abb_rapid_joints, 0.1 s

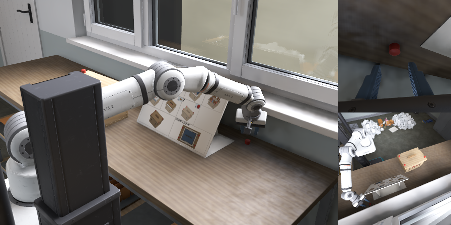R joints 108 72 44 32 47 -67, -113 -805 71, 26 -45 -85, 86 50 0, 42. Torso joints 490. Base. Camera -753 321 758, 63 -65 -44, -72 -70 1
MoveAbsJ [108.2,71.8,44.1,32.4,46.6,-67.3], vmax, fine, tool0;
g_MoveTo 41.6;
Set_torso [489.7];
Set_base [0.0,0.0,0.0];

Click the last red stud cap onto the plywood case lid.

MoveAbsJ [107.4,76.2,38.4,31.5,47.4,-65.5], vmax, fine, tool0;
